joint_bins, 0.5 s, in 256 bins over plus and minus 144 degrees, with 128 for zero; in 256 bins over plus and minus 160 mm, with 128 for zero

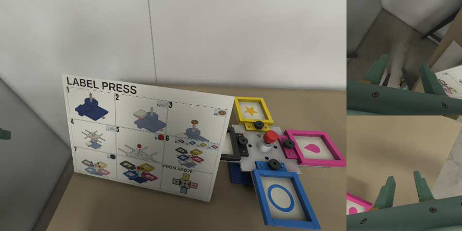R joints 116 115 -91 130 -148 120 26, 301 -554 193, 22 -32 -92, -82 -58 1, 36. L joints -27 64 59 143 117 -127 -88, 334 446 186, 40 15 -90, 34 -94 0, 60. Torso joints 281. Base. Head 4 49. Camera 167 5 492, 65 4 -76, 7 -100 0

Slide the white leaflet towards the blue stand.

done
